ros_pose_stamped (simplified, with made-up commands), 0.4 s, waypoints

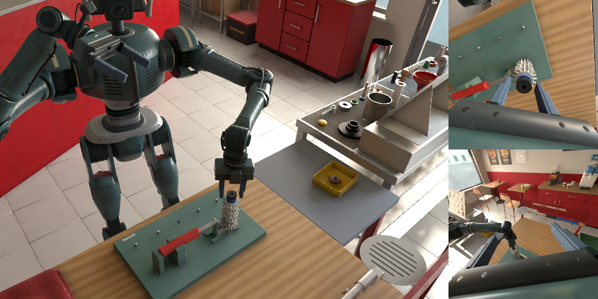R 438 -87 587, 69 62 -37, 70 -70 14, 110. L 539 147 175, 0 -2 -100, 43 90 -2, 49. Base. Camera 1228 -327 977, -67 43 -61, 50 86 5
right_pose: {position: {x: 0.4384, y: -0.0872, z: 0.5872}, orientation: {x: -0.748, y: -0.353, z: -0.539, w: 0.159}}
right_gripper: {position: 0.1100}
left_pose: {position: {x: 0.5393, y: 0.1467, z: 0.1752}, orientation: {x: 0.219, y: 0.976, z: -0.009, w: 0.003}}
left_gripper: {position: 0.0495}
base: {forward: 0.0000, left: 0.0000, turn_left: 0.000}

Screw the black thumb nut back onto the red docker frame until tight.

right_pose: {position: {x: 0.4385, y: -0.0871, z: 0.5861}, orientation: {x: -0.748, y: -0.353, z: -0.539, w: 0.159}}
left_pose: {position: {x: 0.5393, y: 0.1467, z: 0.1912}, orientation: {x: 0.221, y: 0.975, z: -0.006, w: 0.005}}
left_gripper: {position: 0.0497}
base: {forward: 0.0003, left: 0.0002, turn_left: 0.000}
